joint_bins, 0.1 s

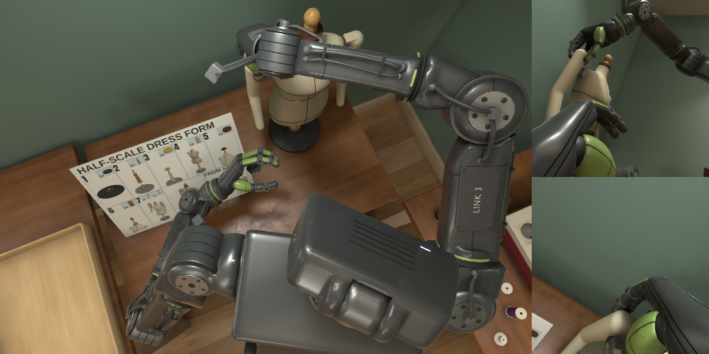R joints 126 -6 -99 81 94 -65 63, 442 185 439, 2 0 -100, 88 47 2, 28, tips 14 25 124, 24 67 126, 7 68 125, -10 43 56, -22 41 51. L joints -36 26 5 126 144 -49 -61, 265 119 272, 11 -99 -4, -72 -5 -70, 44, tips 15 -17 124, 23 -76 125, 6 -76 125, -10 -40 66, -21 -39 59. Torso joints 465. Base. Camera 36 95 1109, 25 5 -97, 13 -99 -1

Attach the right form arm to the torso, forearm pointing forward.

125 129 130 128 126 126 127 35 128 128 128 128 128 128 128 128 128 128 128 128 128 128 128 128 128 128 128 128 128 128 117 128 128 128 128 128 128 128 128 128 128 128 128 128 128 128 128 128 128 128
